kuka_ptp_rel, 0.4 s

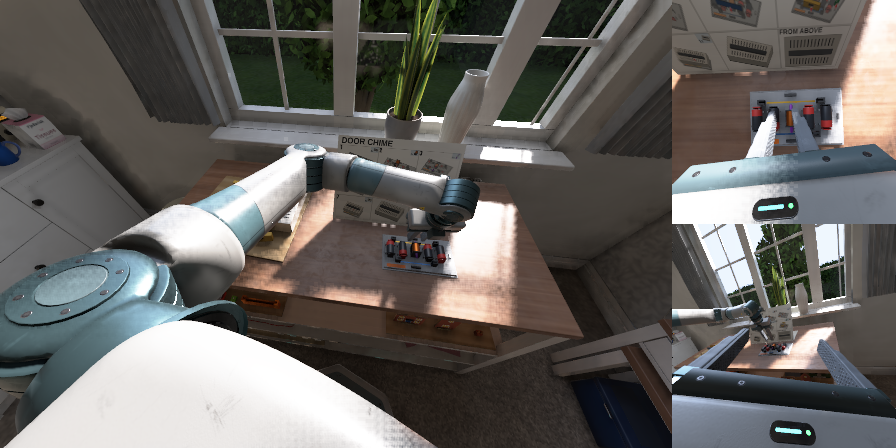R joints -36 25 76 131 -50 77 -26, 280 -446 314, 77 63 -7, 57 -73 -38, 128. L joints 74 16 -86 103 -125 101 112, 609 26 96, 32 16 -93, 46 -89 1, 29. Torso joints 691. Base. Head 30 50. Camera 120 36 652, 56 32 -76, 49 -87 0

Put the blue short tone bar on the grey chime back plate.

R: PTP_REL {A1 0.02, A2 0.03, A3 -0.01, A4 -0.13, A5 0.03, A6 0.05, A7 -0.04}
L: PTP_REL {A1 3.77, A2 11.43, A3 -2.79, A4 9.14, A5 6.42, A6 -0.85, A7 9.78}
L: GRIP(22.4)
